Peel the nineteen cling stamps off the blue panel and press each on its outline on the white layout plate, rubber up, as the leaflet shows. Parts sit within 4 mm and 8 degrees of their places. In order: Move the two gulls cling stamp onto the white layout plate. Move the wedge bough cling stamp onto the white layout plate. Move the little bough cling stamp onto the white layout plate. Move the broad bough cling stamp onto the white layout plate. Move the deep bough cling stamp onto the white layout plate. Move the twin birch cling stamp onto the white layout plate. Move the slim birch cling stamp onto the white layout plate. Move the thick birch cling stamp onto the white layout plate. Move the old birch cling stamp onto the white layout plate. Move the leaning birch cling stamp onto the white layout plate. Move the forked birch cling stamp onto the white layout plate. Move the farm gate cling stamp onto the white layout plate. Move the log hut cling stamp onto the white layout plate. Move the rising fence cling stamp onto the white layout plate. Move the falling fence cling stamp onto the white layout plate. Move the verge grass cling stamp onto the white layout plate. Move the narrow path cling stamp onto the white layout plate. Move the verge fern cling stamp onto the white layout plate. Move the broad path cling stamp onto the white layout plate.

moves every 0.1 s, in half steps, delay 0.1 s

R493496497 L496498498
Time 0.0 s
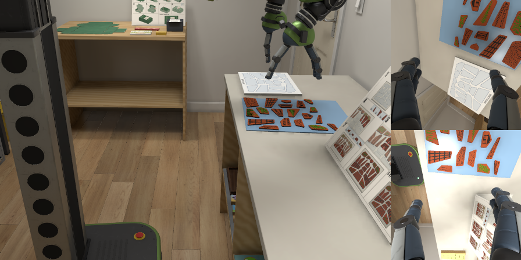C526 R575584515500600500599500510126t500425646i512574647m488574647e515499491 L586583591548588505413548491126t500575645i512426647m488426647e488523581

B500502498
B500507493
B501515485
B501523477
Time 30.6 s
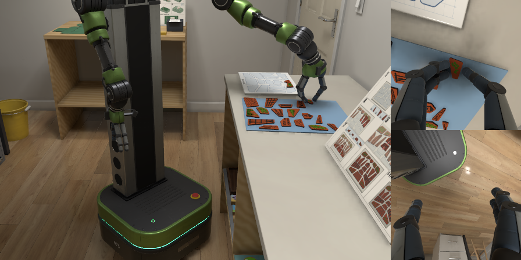C526 R426677581502599486544486411126t500425646i512574647m488574647e406542600 L614629587500600500599500513022t500520646i512481646m488481646e533541634

Lt500495500i500499500m500505500
Lt500494500i500499500m500505500
Lt500500499m500505500
Lt500498499i500501500m500501500
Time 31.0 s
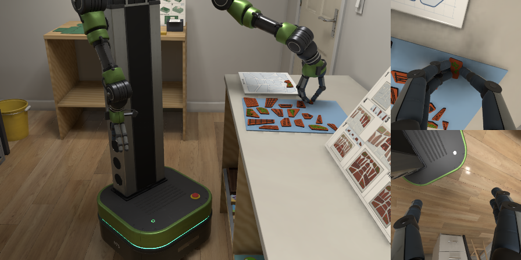C526 R426677581502599486544486411126t500425646i512574647m488574647e406542600 L614629587500600500599500513013t500514646i512482647m488487647e533541634

Lt500493497i500504498m500504498
Li500505499
L498498501i500504499
Lt500496499m500503499
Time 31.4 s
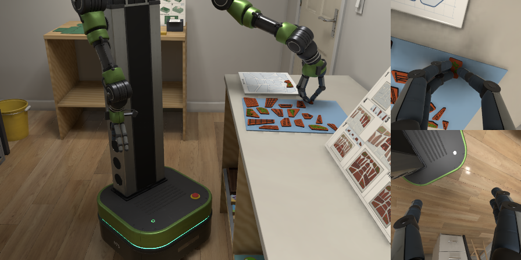C526 R426677581502599486544486411126t500425646i512574647m488574647e406542600 L614629587500600499599500513007t500511644i512484646m488489646e533541634

L498498501t500495498i500503499m500504499
L496496502t500494498i500504499
L496494502t500493497m500505498
L498486501i500505498m500506498
L499474503t500492497i500506498m500507497
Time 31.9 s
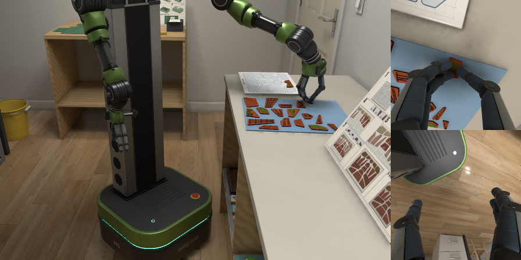C526 R426677581502599486544486411126t500425646i512574647m488574647e406542600 L614629587500600500599500513007t500510644i512484646m488489646e533542635

L499458510t500491496i500507498
L494440523t500490496m500508497
L491440555500502500500t500490495i500508497m500509496
L486456596500504500500
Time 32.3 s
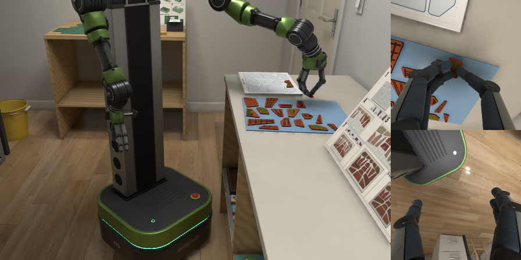C526 R426677581502599486544486411126t500425646i512574647m488574647e406542600 L613620591500600499599500513007t500510644i512484646m488489646e529544639

L482478630500506500500
L479492650
L479498655
L480500656
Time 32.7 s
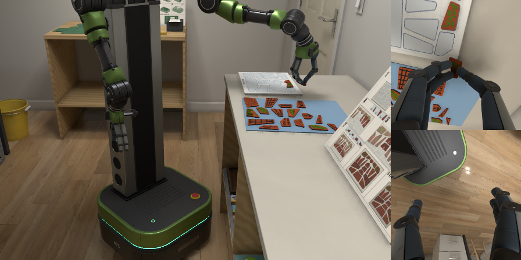C526 R426677581502599485544486411126t500425646i512574647m488574647e406542600 L611617611500600499599500511007t500510644i512484646m488489646e520547648

L479500655502498499500
L478500653502496499500
L479502643
L481508626502496499500
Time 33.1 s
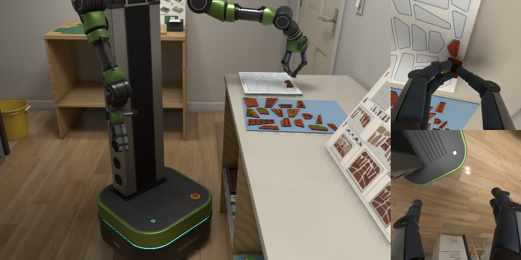C526 R426677581502599485544486411126t500425646i512574647m488574647e406542600 L607617637500600499599500512007t500510644i512484646m488489646e508548655

L486516596502496499500
L490524562
L496524534501498502500
L499516514501498502500
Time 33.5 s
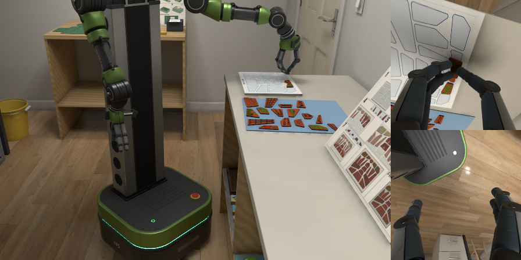C526 R426677581502599485544486411126t500425646i512574647m488574647e406542600 L605620653501600499599500514007t500510644i512484646m488489646e503548655

hold
hold
hold
hold
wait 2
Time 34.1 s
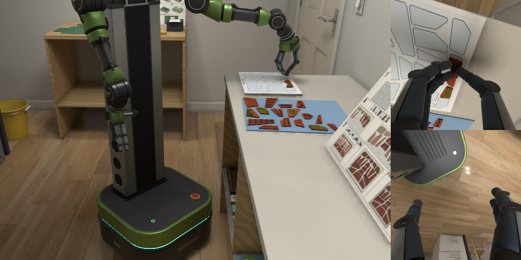C526 R426677581502599485544486411126t500425646i512574647m488574647e406542600 L605622654500600500599500515007t500510644i512484646m488489646e504548655

L499500498
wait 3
L500510500t500491496m500508496
L500522500t500493497i500506498m500506497
L500528500t500494498i500505498m500505498
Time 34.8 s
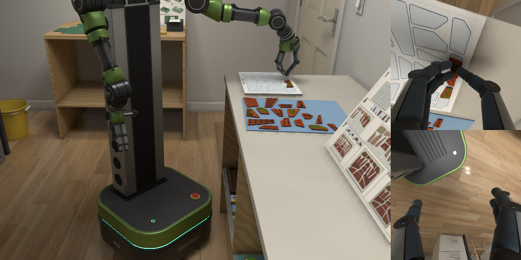C526 R426677581502599485544486411126t500425646i512574647m488574647e406542600 L605622654500600500599500514007t500510644i512484646m488489646e504548655

L500526500t500495498
L499520498501498497500i500504498m500504498
L497514499t500496499i500503499
L497508499
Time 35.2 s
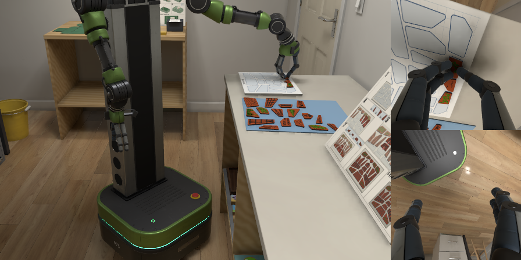C526 R426677581502599485544486411126t500425646i512574647m488574647e406542600 L605627654500600500599500515007t500510644i512484646m488489646e505548655

L497504499500500500500m500503499
hold
hold
Lt500497498
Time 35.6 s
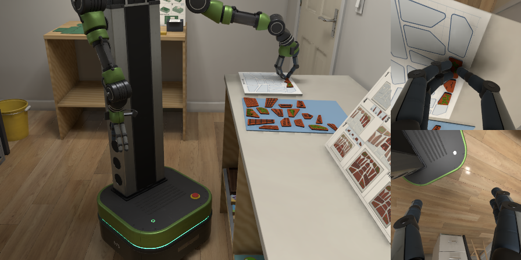C526 R425677581502599485544486411126t500425646i512574647m488574647e406542600 L605627654501600500599499515007t500510645i512484646m488489646e505548655

Lt500501500i500499500m500499500
Lt500509501i500495501m500492501
L498502501t500515501i500491501m500487501
L498502501t500516502i500491501m500488501
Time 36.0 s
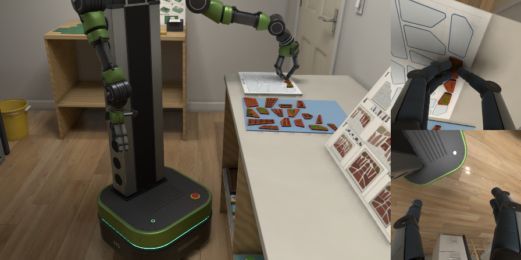C526 R426677581502599485544486411126t500425646i512574647m488574647e406542600 L605627654501600500599499515013t500513644i512482646m488485646e505548655

Lt500511501i500495500
Lt500504500m500497500
Lm500498500
Lt500499500
hold
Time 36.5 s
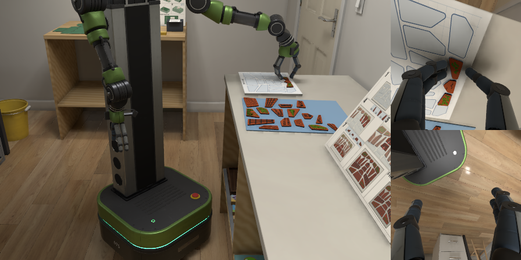C526 R426677581502599485544486411126t500425646i512574647m488574647e406542600 L605628654500600500599500515034t500527646i512475646m488475647e505548655

L500494500
L499482498
L497468495
L491452482
L482444462
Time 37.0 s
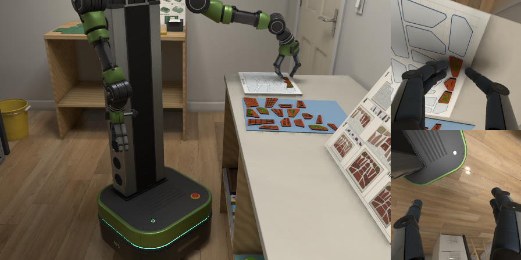C526 R426677581502599485544486411126t500425646i512574647m488574647e406542600 L605625654501600500599499515034t500526646i512475646m488475647e504548655

L465454423500502500500
L448472387
L437490361500504500500
L433496350498506501500
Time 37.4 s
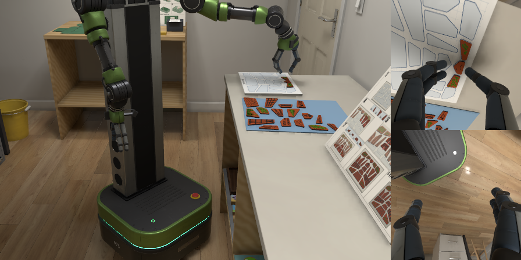C526 R426677581502599485544486411126t500425646i512574647m488574647e406542600 L599617640501600500599499514034t500526646i512475646m488475647e498547658

L432500348498508501500
L431500346498508501500
L431500346498508501500
L431500346498506501500
